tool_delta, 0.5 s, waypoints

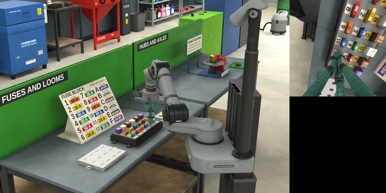R 33 987 2243, 0 100 1, -87 1 -49, 2. Base. Camera 1875, 0 35 94, 100 0 0

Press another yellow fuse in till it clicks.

R472514488500501500498 B500500500
